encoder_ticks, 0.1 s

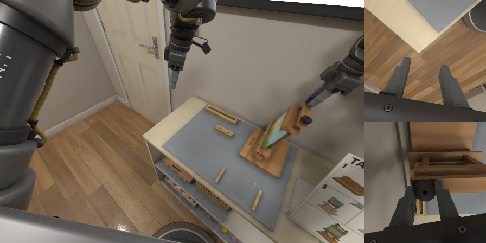R joints 127 39 -127 77 -75 34 54, 597 -395 1069, 9 15 -98, -94 33 -4, 29. L joints 133 -8 -140 69 -69 57 -115, 581 113 1106, -4 19 -98, -100 -4 3, 43. Torso joints 685. Camera 129 12 1381, 68 11 -73, 15 -99 0
3494,2496,600,2920,1195,2439,2658,29,3557,1952,454,2836,1264,2695,744,43,685

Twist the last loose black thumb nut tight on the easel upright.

3485,2496,613,2912,1182,2436,2997,1,3556,1954,457,2839,1264,2691,747,43,686
